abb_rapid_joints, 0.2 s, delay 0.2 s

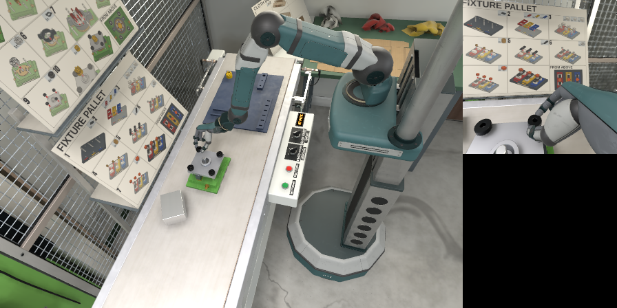R joints -13 59 107 -37 52, 641 175 100, 26 55 -80, 90 -43 0, 10, tips 15 30 124, 15 65 125, 7 45 63. Torso joints 866. Base. Camera 159 843 1077, 28 -54 -79, -94 -31 -12
MoveAbsJ [-13.4,59.0,107.2,-36.8,51.8], vmax, fine, tool0;
g_MoveTo 10.2;
Set_thumb [15.2,29.6,123.9];
Set_index [15.3,64.8,124.7];
Set_middle [6.6,44.8,62.7];
Set_torso [866.3];
Set_base [0.0,0.0,0.0];

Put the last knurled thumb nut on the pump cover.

MoveAbsJ [-13.4,59.3,107.0,-36.9,51.8], vmax, fine, tool0;
g_MoveTo 0.0;
Set_thumb [16.1,41.8,120.6];
Set_index [17.3,54.1,121.4];
Set_middle [6.6,44.9,62.7];
Set_base [-0.1,0.0,0.0];
